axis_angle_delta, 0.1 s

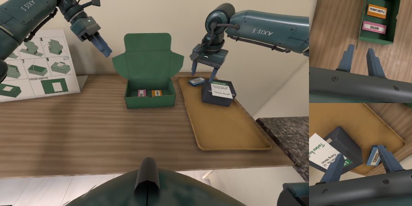R 537 -234 1021, 21 -13 -97, 66 75 5, 70. L 597 170 1107, 1 -51 -86, -100 -1 0, 28. Base. Camera 112 -4 1260, 73 -3 -68, -5 -100 0

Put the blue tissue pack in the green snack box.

right position: 3.7 -1.4 0.0; rotation: -0.07 -0.33 -0.94 9.0
left position: 0.0 0.0 0.0
base: 0.0 0.0 0.0
